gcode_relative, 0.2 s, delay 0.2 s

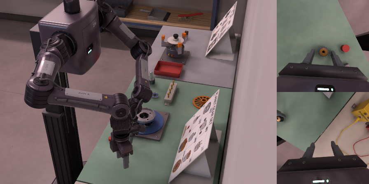R 423 -400 194, 0 0 -100, 71 -71 0, 56. L 323 -130 18, -17 -30 -94, -86 50 0, 56. Base. Camera 829 -1369 1289, -26 77 -58, 95 31 -2

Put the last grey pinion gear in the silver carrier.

T2 G91 G1 X0.0 Y0.0 Z0.0 A0.0 B0.0 C0.0 S24.2
